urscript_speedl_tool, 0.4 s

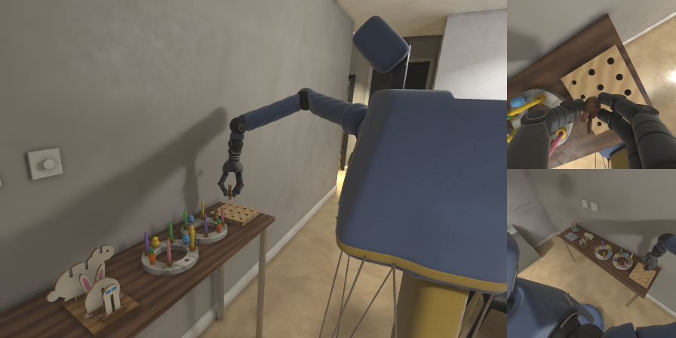R -110 523 1419, -10 99 -3, 89 10 45, 19, tips 0 -22 177, 15 20 178, -15 19 179. Base. Camera 659, 1 26 96, 100 -3 0

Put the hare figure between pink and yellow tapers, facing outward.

speedl(in_tool([-0.140, -0.138, -0.117, 0.21, 0.32, 0.59]), a=5)
rq_move(247)
set_thumb([0.000, 0.000, 0.000])
set_index([0.000, -0.002, 0.000])
set_middle([0.000, -0.004, -0.003])
set_base([0.000, 0.000, 0.000])
